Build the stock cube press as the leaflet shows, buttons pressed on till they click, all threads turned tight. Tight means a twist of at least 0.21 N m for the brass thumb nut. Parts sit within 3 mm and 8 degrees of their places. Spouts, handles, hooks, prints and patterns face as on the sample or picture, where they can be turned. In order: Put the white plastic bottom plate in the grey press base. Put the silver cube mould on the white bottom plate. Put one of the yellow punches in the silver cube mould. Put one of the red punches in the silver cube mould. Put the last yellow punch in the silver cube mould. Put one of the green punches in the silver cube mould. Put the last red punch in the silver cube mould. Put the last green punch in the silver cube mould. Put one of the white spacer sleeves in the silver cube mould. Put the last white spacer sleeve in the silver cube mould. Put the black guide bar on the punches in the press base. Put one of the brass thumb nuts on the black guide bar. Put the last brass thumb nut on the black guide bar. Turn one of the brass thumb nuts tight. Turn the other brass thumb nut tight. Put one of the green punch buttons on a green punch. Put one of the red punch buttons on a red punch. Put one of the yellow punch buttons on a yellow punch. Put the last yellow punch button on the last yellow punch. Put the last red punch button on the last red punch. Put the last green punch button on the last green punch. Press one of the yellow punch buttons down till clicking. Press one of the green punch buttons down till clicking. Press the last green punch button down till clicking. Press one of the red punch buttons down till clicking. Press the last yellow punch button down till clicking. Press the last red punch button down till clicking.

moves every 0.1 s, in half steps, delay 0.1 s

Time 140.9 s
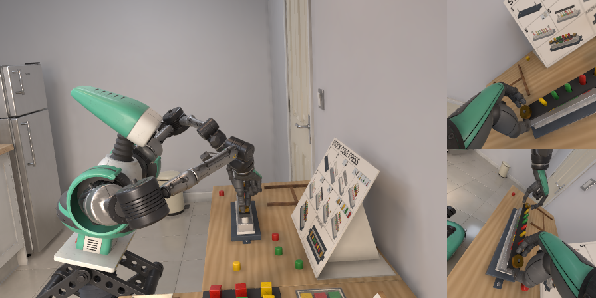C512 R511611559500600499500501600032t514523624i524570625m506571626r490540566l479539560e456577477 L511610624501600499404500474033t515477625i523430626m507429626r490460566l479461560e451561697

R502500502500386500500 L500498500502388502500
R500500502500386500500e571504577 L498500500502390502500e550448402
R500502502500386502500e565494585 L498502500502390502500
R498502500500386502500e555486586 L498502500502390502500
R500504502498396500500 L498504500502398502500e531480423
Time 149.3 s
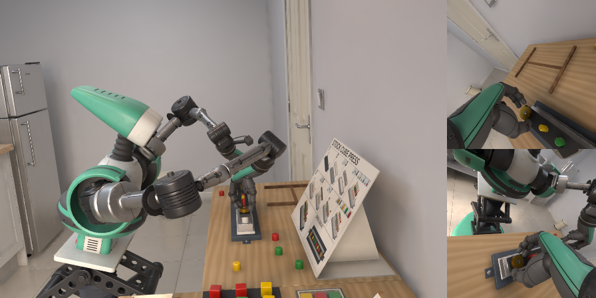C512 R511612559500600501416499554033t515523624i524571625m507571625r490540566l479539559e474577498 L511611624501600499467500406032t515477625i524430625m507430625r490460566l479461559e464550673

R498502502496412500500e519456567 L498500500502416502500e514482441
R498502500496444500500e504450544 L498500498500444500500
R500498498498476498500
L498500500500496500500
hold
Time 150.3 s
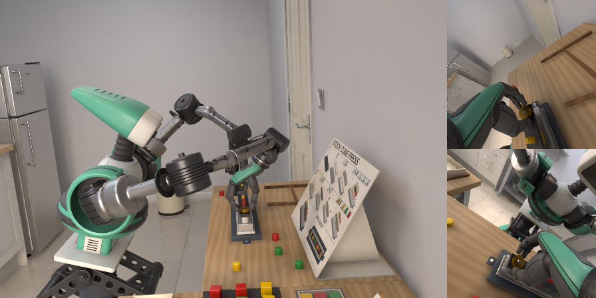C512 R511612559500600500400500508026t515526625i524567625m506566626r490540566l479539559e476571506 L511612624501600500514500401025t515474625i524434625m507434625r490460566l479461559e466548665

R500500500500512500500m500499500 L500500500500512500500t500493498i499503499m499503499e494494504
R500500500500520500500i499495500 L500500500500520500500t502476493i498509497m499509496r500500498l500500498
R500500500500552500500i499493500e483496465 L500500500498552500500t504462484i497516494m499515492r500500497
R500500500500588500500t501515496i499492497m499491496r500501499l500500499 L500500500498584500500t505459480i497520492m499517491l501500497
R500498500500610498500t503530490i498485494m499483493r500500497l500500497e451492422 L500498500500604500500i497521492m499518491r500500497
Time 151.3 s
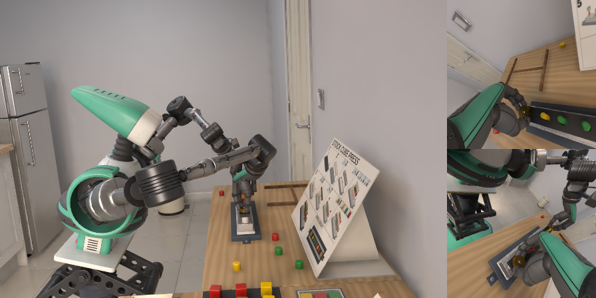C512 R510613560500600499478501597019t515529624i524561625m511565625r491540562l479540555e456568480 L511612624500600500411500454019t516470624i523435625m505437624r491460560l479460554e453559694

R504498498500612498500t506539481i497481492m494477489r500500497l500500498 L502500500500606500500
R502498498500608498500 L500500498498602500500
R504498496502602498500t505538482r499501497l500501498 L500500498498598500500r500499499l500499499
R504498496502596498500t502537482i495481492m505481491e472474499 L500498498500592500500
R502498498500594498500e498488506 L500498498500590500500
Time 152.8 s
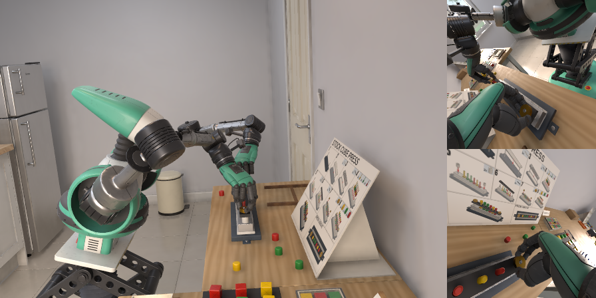C512 R512613561501600501556500417017t506529623i524559625m502563625r490543556l478542551e463549505 L512612624501600499558500581019t520470624i524433626m506438625r490457556l478458551e465578692

L490498504504508500500t495462481m499515492
hold
Rt513531488i497487495m497482492 Lt496471488i496518494m500511494
R492496494t505511498i499496499m496492498 L492496502t498490497i498506498m501504498
Rt500499500i500501500m496499500 Lt501501500i500499500m501500500
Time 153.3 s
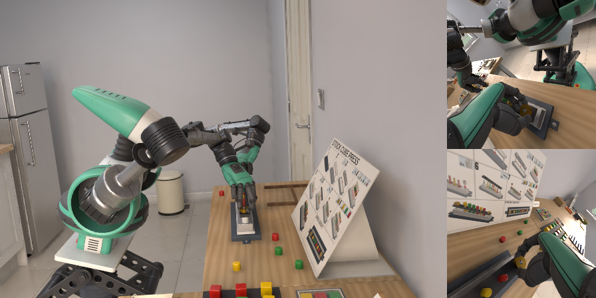C512 R512613561501600500551499414018t506529623i524558625m511566626r490543556l478542551e463549506 L512612624501600499563501578018t521469624i526434626m505439625r489457556l478458551e466578691

R492494494t500499500i499502500m499500500 L492494502t501502500i500499500m501499500
R492492496t500499500i499502500m499501500 L492492502t500502500i500498500m501498500
R494484498t500499500i499501500m500503500 L494482502502500500500t500501500i500497500m501497500
R498476498502496500500t502496500i500505500m500505500r500499501l500499501 L496474504502496500500t499504500i500495500m500495500r500501501l500501501
R506468490502486500500t505492500i500513499m499509499r500499502 L493466514502486500500t496510500i499491500m500489500r500500503e483484513
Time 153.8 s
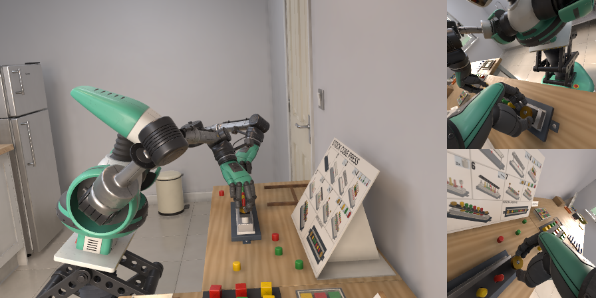C512 R511610559501600500550499414025t506526623i524563625m508568626r490543556l478542551e462548505 L511610624500600499563500578026t521473624i526430626m506435625r489457556l478458551e466577691

R515470477500476500500t507491501i500513500m499509500r500498506l501498505 L487468526502474500500t495509500i498493500m500490500r500501504l500501504e465486529
R530490453500468500500m499505499r500499504l501499504 L476486547500466500500i498497500r501503505l501502505
R540518435500464500500t504498500r500497504l501499506e475528431 L468512565500462500500t497502500r500502506l501501505
R547534426500462500500r500499505e473538427 L463528577500460500500m500499500r500501505
R549538424500460500500t502500500l500499503 L461530579500460500500l500500503
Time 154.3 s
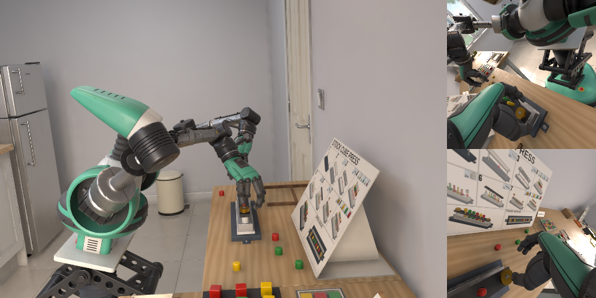C512 R518609549500600500570500428044t514517624i524576625m507576625r490540562l479539557e456553491 L506608635501600500541500591044t516483624i524424626m506424625r490460563l478461557e451579704

R549538422500460500500e477566425 L461528579500460500500r500500502
R549538422500462500500l500500501e475568431 L461528577500460500500
R545542430500464498500r500500501 L461530577500460500500l501500501
R536546441500466498500 L463532577502460502500
R523542465500474498500 L467534571502462500500
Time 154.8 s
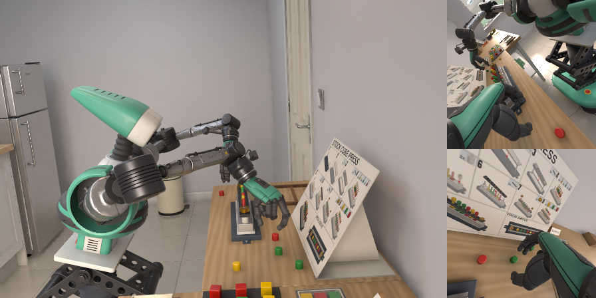C512 R530619530500600500590500456045t515517624i524576625m507577625r490540566l479539559e450568476 L496615655501600500506500600044t515483624i524424626m506424625r490460566l479461559e427589715

R511534484500484498500 L470538559500466500500
R502524496 L481538537500474500500
R500512500 L491532516500484500500
L498522504
R500502500 L500512500
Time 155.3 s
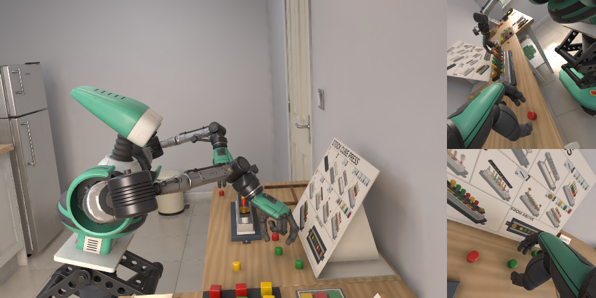C512 R532625527501600500594499465045t515517624i524576625m507577625r490540566l479539559e449571474 L491624665501600500483500599044t515483624i524424626m506424625r490460566l479461560e414595717

L500504500
hold
hold
L500500500500498500500
hold
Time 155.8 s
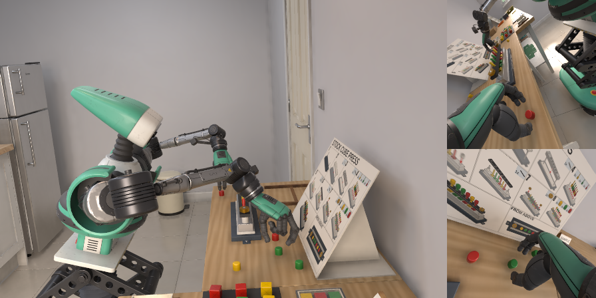C512 R532626527501600500594499465045t515517624i524576625m507577625r490540566l479539559e449571474 L491626666501600500483500599044t515483624i524424626m506424625r490460566l479461560e413595717

hold
R500512498500500502500t500503500i500497500m499498500 L500498500
R500524498t500505500i500495500m499496500
R500532500i500495500m500496500
R498530500t500504500i500495500m500496500
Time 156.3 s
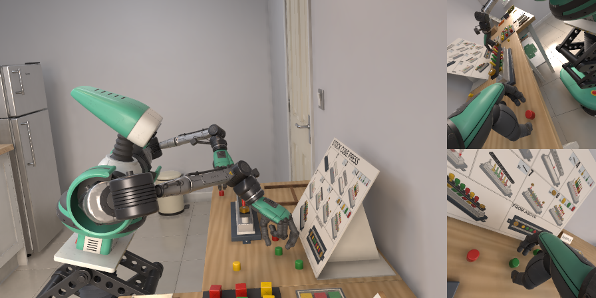C512 R532630527500600500594500465037t515521624i524572625m506573625r490540566l479539559e450572474 L491626666501600500482500598044t515483624i524424626m506424625r490460566l479461560e413595717

R498522500t500504500i500495500m500496500e502498502
R500512500t500504500i500495500m500496500e500498500
R500504500t500504500i500495500m500496500e500500500
Rt500504500i500495500m500496500e500500500
Rt500504500i500495500m500496500
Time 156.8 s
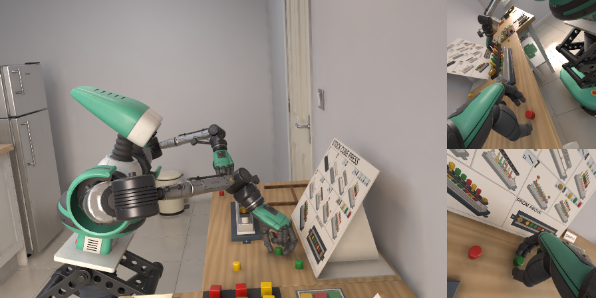C512 R532633527500600500594500465024t515526624i524564625m506567625r490540566l479539559e450573474 L491626666501600500482500598044t515483624i524424626m506424625r490460566l479461560e413595717

R500498500t500504500i500495500m500496500
Rt500504500i500495500m500496500
Rt500504500i500494500m500496500
Rt500499500i500499500m500496501
R500498500m500496500
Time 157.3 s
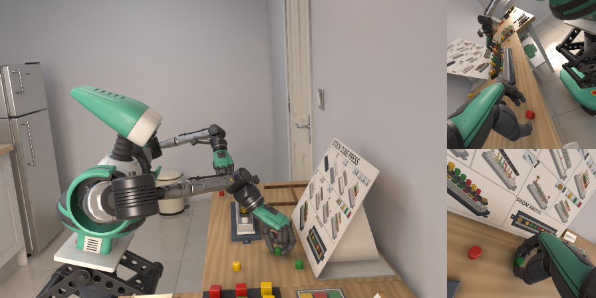C512 R532633527500600500594500465016t515529625i525559626m506561625r490540566l479539559e450572474 L491626666501600500482500598044t515483624i524424626m506424625r490460566l479461560e413595717

R500492500500498500500m500495500
R500482500m500497500
R498456502500494500500t500507499i499496499m500499499r500500499
R496434510500490500500t500510498i499495499m500499499r500500497l500500497
R491430532500486500500t500508498i499496499l501500497
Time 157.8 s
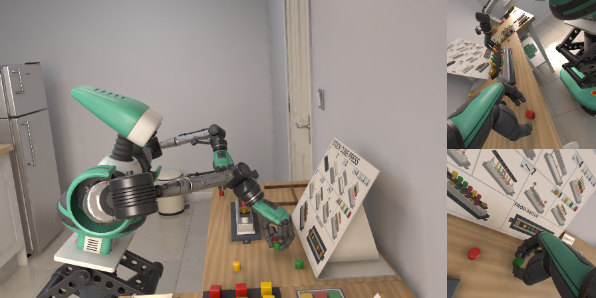C512 R532625527500600500595500469015t515529625i524559626m506559626r490540565l478539559e448571473 L491625666501600500482500598044t515483624i524424626m506424625r490460566l479461560e413595717

R484442557500484500500t501508498m500497498r500500497
R479456581500482500500i499495498m500496498r500500497l501501498e519468527 L500500500
R474468593500482500500t501509498r500500497l500500498e525464535
R472474599500482500500r500500497l500500498e528464541
R470474601500482500500r500500497l500500498e532470545
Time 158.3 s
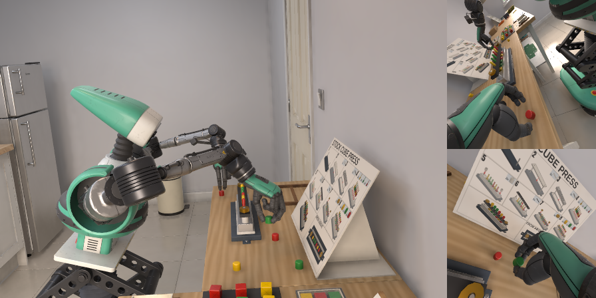C512 R526614547500600500599500483014t514530624i524558625m506559625r490540560l479539555e453563480 L491626666501600500482500598044t515483624i524424626m506424625r490460566l479461560e413595717

R472472601500482500500t502509498l500501498e530468547
R472472601500482500500r500501498l500501498e530468551
R472472601502482500500e528468555
R472474601502482500500l500501499e528472559
R472472599502482500500r499501499l500501499e526474561
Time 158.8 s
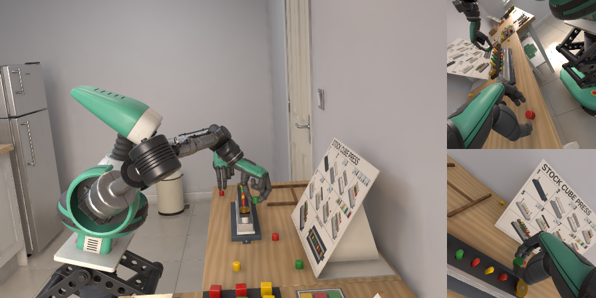C512 R519607573500600500600500499014t515530624i524558626m506559625r491541558l478541552e461555494 L491625666501600500482500598044t515483624i524424626m506424625r490460566l479461560e413595717

R472472599500482500500e524476563
R472472599500482500500e521478567
R472476597500482500500r500502499e519482567
R477486587502482500500e518488559
R481498569502484500500e514494547
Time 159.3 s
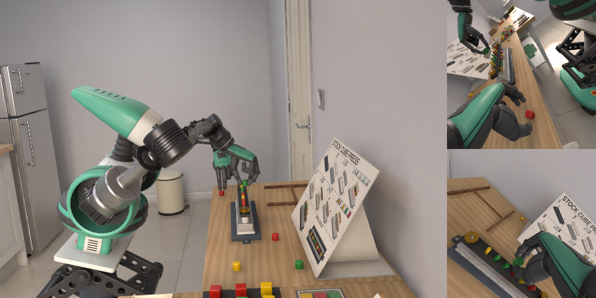C512 R513601598500600500599500515014t515530624i524559626m506559625r490543556l478542551e466550511 L491625666501600500482500598044t515483624i524424626m506424625r490460566l479461560e413595717

R488512542502490500500
R495518518502494500500
R500516502
R500510498
hold
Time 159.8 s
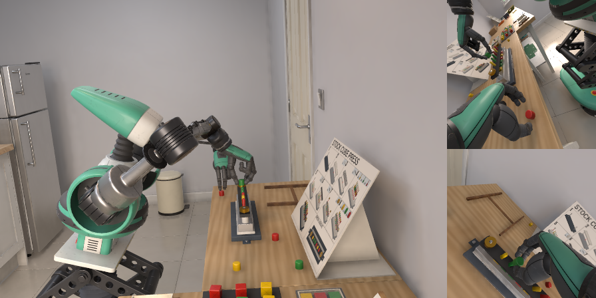C512 R511605603500600500598500520014t515530624i524559626m506559625r490543556l478542551e468551514 L491625665501600500482500598044t515483624i524424626m506424625r490460566l479461560e413595717

hold
hold
R500500500502500498500 L500512500t500495500i500506499m500504500
R500502498 L500526500
R500506498504500498500 L500532500t500495500i500506500m500504500
R502508500 L500530500t500496500i500504500m500504500
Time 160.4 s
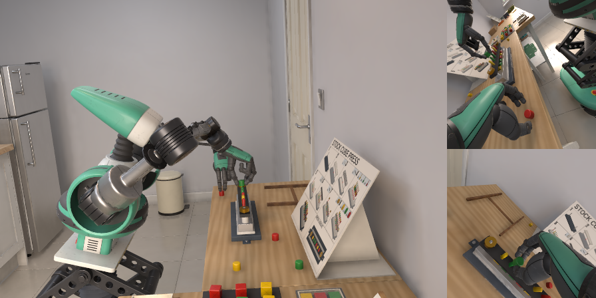C512 R511605603501600502598499520014t515530624i524559626m506559625r490543556l478542551e468551514 L491629666501600500482500598036t515479624i524429625m506427625r490460566l479461560e413595717

R502508500504500500500 L500522500t500496500i500504500m500504500
R500506500 L498514500t500496500i500505500m500504500
R500508498 Lt500496500i500504500m500504500
R500510498 Lt500496500i500504500m500504500
R500510500 Lt500495500i500505500m500504500
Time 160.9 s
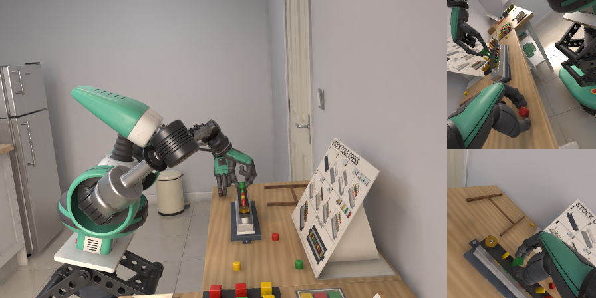C512 R512607603501600504598498520014t515530624i524559626m506559625r490543556l478542551e469552513 L491633666501600500482500598024t516473624i524436625m506433625r490460566l479461560e412596717

R498506500 Lt499495500i500505500m500504500
R498504500 Lt499495500i500505500m501504500
Lt499500500i500501500m501504500
Rt501510497i499494498 Lt500501500m500505500
Rt501512497m500495498 Lt501494498i499503499m500501499
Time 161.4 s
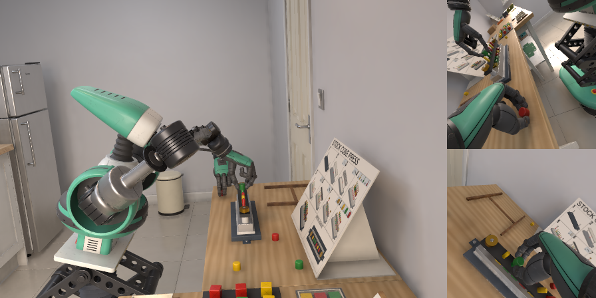C512 R511608603501600504598498520014t515530624i524558625m506559625r490543556l478542551e469552513 L491633666501600500482500598016t514471625i524440626m507439625r490460566l479461560e412596717

Rt501509498i499495499m500496499 Lt501488497i499505499m500501499r500500498l500500498
R500500500t500503500i499498500m500499500 Lt501491498i500503499m500500499r500500497
Rt500499500i500501500m500501500 Li499504499m500502499r500500497l501500497
Rt500498500m500501500 Lt501492498i499505498m499504498r500500497
R498500500t500498500i500502500m500502500 Li499506498r500500497l501499498
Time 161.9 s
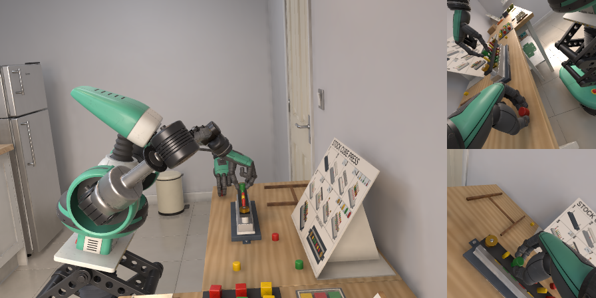C512 R512608603501600504598498520016t515528625i524560626m507560625r490543556l478542551e469552513 L491633666501600500482500598014t515468624i524440626m507438625r490460563l479461557e412596717

R498498500t500498500i500503500m500503500 Lt501491498r500500497l500500498
R498496500t500495500i500507500m500507500r500499501l500499501 Lm500503499r500500497l500500498
R500492500t500490500i500513500m500512500r500500503l500499504 L500494498r500500497l500500498
R500486500t501490500i500513500m500513500r500499504l500499503 L498488490502498502500t501490497r500499497l500499498
R500480500t501494500r500497505l501498503 L497476466500488502500l500499498
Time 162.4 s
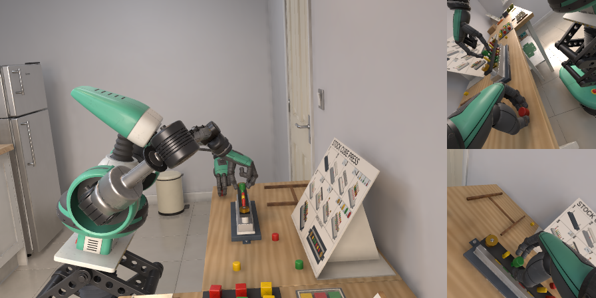C512 R511608603501600504598498520034t514521625i524570626m507570626r490543558l478540554e469552513 L491632665501600500482500598014t515468624i524440625m506439625r490460559l479460553e413595717

R500476496r500497504l501498503 L494468440500478500500m500504499
R497474476r500498504l501499503 L491464418500470500500r500499499l500499499
R494476450500502500500r500500502e478494457 L490464404500464500500i499506498l500499499
R491488420r500500502l500500502e469502431 L490462398500462500500t502490497r500499499
R490500400e461514412 L490462396500462500500t502489497i498507498r499499499
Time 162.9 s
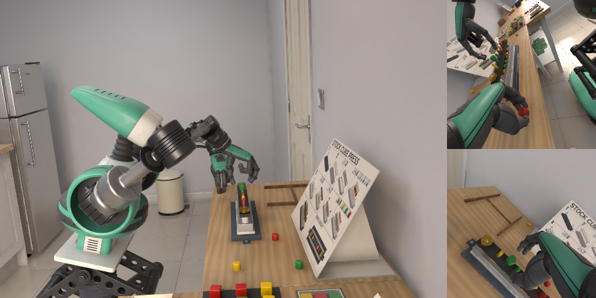C512 R511602597501600504598498519045t515517625i524576626m507576625r490539564l479539558e464551504 L490624647500600501460499592014t514468624i524440625m506439625r490459557l478459551e417593717

R490508390498500500500r500501502e456528402 L490462396500462500500t502488497m500505498r499499499
R490510390l500501501e451534408 L492464398498462500500r500498499
R490508390498502502500t500501500e445540412 L492464400498460500500e581448477
R488506389498502502500e439544416 L490462400498460500500e587432463
R488508389e435552421 L490462400500460500500e596422450
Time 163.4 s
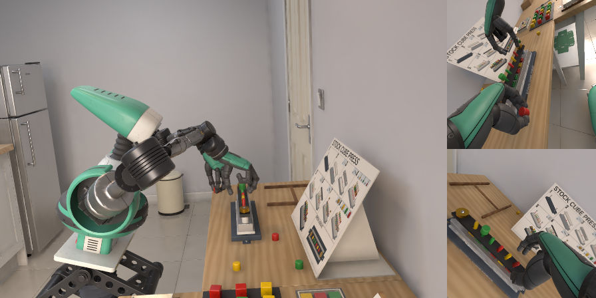C512 R508604569501600503598498518044t515517625i524576626m507576625r490540566l478539560e451561481 L488615621500600501432500574013t515468624i524440626m506439625r490457556l478458551e436581712

R488508389e431556427 L494462400500462500500e595416432
R488508389 L513468408498462500500
R490508390498502500500 L535472421498462498500
R490508392 L562476436498460500500
R490508392496502502500 L584480449500462500500
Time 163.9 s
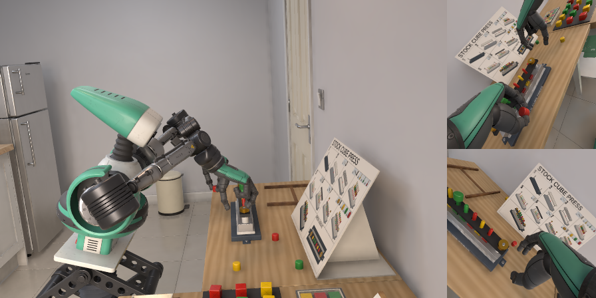C512 R505606541501600502598498518044t515517625i524576626m507576625r490540566l478539560e432577464 L491606598501600500412500547013t515468624i524440626m506439625r490457556l478458551e458563692

R490508390 L592484457500464500500e547466424
R490508392 L586490461500468498500e537470429
R490516400 L559496474500476498500
R491530416 L533502487500486498500
R494556446498502500500 L514504499
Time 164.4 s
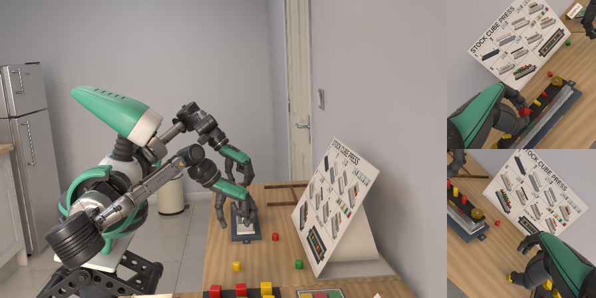C512 R503610514500600501599499517044t515517625i524576626m507576625r490540566l478539560e415593459 L510603588500600501403500522013t515468624i524440626m506439625r490457556l478458551e467557677

R497574476 L504504500t500489497
R498570494 L500504502
R500552498498500500500
R500530500e494512502
R500514502
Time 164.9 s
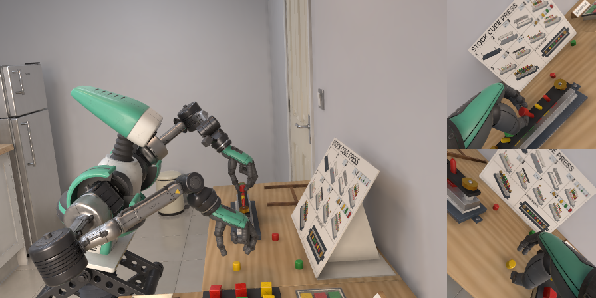C512 R502625508500600500599500516044t515517625i524576626m507576625r490540566l478539560e409598460 L511604588501600500402500521013t514468624i524440626m506439625r490457556l478458551e467557677

hold
hold
hold
R500512500t500503500i499496500m500497500 L500500500498500500500
R500524500t500506500i499494500m500495500 L498502500
R500532500i500493500m500495500 L498506500498500500500
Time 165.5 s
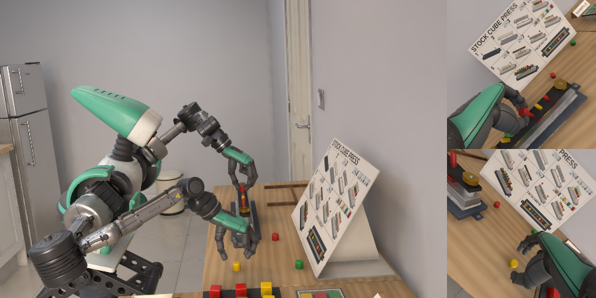C512 R502628509500600500599500516041t515519625i524574626m507575625r490540566l478539560e408599460 L511604588501600500402501521013t514468624i524440626m506439625r490457556l478458551e467558677

R500528500t500505500i500493500m500495500 L498508500
R498520500t500505500i500493500m500495500 L500512500
R498512500t499505500i500493500m500495500 L498512500
Rt499505500i500493500m500494500 L498510500
Rt500505500i500493500m500494500 L500506500
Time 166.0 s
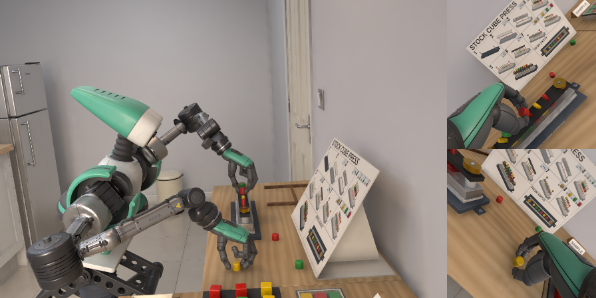C512 R502633508500600500599500516023t515527625i524563626m507566626r490540566l478539560e407600460 L511607588501600499402501521013t514468624i524440626m506439625r490457556l478458551e467559678

Rt500505500i500493500m500494500 L500502500
Rt500501499i500498499m500494499
Rm500494500
Rt501504499i499496499m500499500 Lt502489497
Rt501510498i499494499m500499499r500500499l501500499 Lt502491498i499505498m500503499
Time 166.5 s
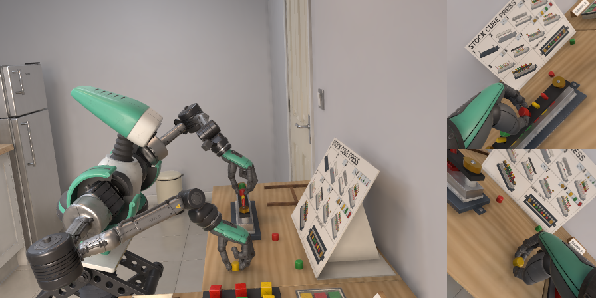C512 R502633508500600500599500516016t515527624i524559626m507558626r490540566l478539560e407600460 L511608588501600499402501521013t514468624i524440626m506439625r490457556l478458551e467559678

Rt501513497i499492498m499498498r500500497l501500497 Lt500497499i500502499m500501499
L500498500t499500500i500499500m500499500
Rt502511498r500500497l501500497 Lt500501500i500499500m500499500
Rm500496499r500500497l500500498 L500496500t500502500i500498500m500498500
Rr500500497l500500498 Lt500502500i500498500m500497500
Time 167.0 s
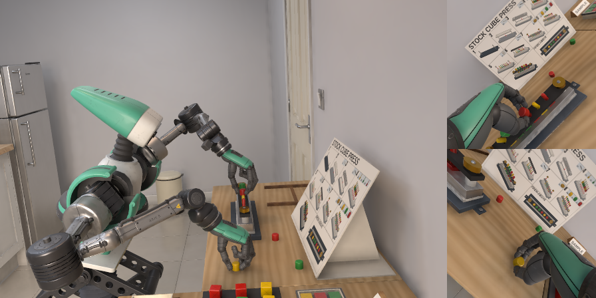C512 R502633508500600500599500516013t514530625i525557626m506559625r490540563l479539556e407600460 L511608588501600499402501521017t514470625i524439626m506437625r490457556l478458551e467559678

Rt502511497m500496498r500500497l500500498 L500496500t500505500i500493500m500494500r500501501l500501501
R500492500r500500497l500501498 L498492500t501506500i500492500m500494500r500501502l501502503
R500480502t503512497i498492498l500501498 L498488500r500502506l501502505
R500454504r500501498l500501498 L500480500t501502500r500501504
R502432512i498492497r500501498l500501498 L502474500r500501507
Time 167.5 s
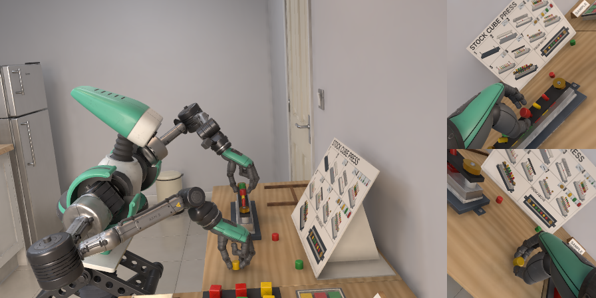C512 R502631509500600500599500516013t514530625i525557626m506559625r490540559l479540553e408599460 L511606588501600499402501521031t515476625i524430626m506431625r490459560l479461555e467558678

R505430536 L508462504500500498500r500501505l500500502
R508442564500498502500t502513497i498492497r499501499l500501499 L520460511500502498500r500501503
R511456588 L545488522500504496500r500500502l500500502e496504512
R512464601500498500500r499501499 L569526533500504496500
R514470607t503513496r500502499e579424523 L582552541500504496500l500500502
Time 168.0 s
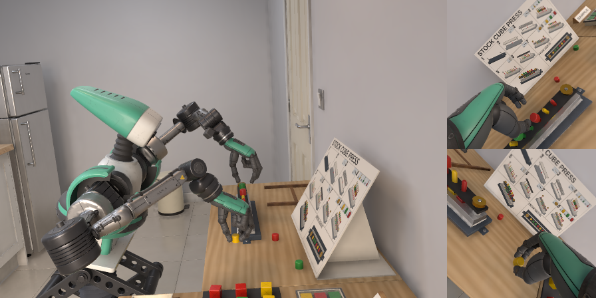C512 R504616523500600500598500517013t514530625i525557626m506559625r490542557l478542551e424587461 L517600591503600500403503523031t515476625i524430626m506430625r490460566l478461558e466559679

R514470607i498491497 L586558543500506494500
R512468605t503514496m500496498 L588560543500506494500
R510470606502498500500 L588560541500504494500e512534508
R512470607 L588560541500504494500
R512470607 L589556539500504492500
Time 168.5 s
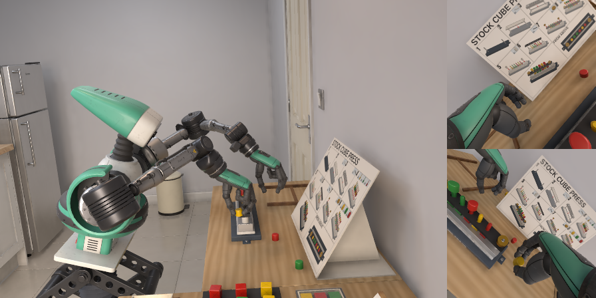C512 R507608550500600500598500518013t514530625i525557626m506559625r490543556l478542551e444567472 L540615602506600500404506527031t515476625i524430626m506430625r490459566l478461560e470569682

R512470605500498500500e565440577 L593550534500506494500
R514470603e555444578 L599536524500506494500
R512480595e547456574 L606516510500504494500
R509494578e540474562 L610500498500504492500
R504510546e525488537 L612490490500504492500
